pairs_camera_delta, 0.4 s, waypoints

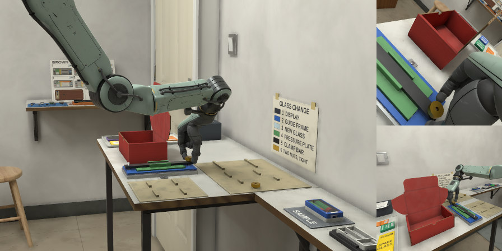R 4 102 1667, -1 98 17, -53 -15 84, 20, tips 19 29 148, 20 84 150, 8 52 90, -13 48 79. Camera 1288, 1 -98 -18

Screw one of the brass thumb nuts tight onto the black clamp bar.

position x=-2 y=-2 z=+0 rotation rx=+0.0 ry=-24.3 rz=-4.1 grip=-11 thumb thumb_x=+0 thumb_y=+8 thumb_z=+1 index index_x=+1 index_y=-10 index_z=+0 middle middle_x=-1 middle_y=+0 middle_z=-1 ring ring_x=+0 ring_y=+0 ring_z=+1
